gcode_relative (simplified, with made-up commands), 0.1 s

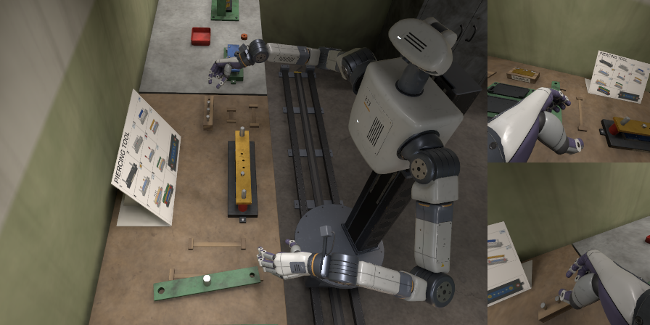R 511 -522 168, 58 43 -69, 61 -80 2, 14, tips 15 26 125, 15 67 125, 7 43 74, -10 40 66, -21 39 59. L 520 249 198, 6 -76 -65, -100 -8 0, 70, tips 15 -4 124, 21 -90 125, 4 -90 126, -13 -89 122, -28 -92 108. Base. Camera 788 676 1219, -21 -58 -79, -96 28 4

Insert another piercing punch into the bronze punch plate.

T1 G91 G1 X-0.8 Y-1.4 Z-1.4 A-0.1 B0.5 C-0.6 S14.2
T2 G91 G1 X0.0 Y0.0 Z0.0 A0.0 B0.0 C0.0 S70.2
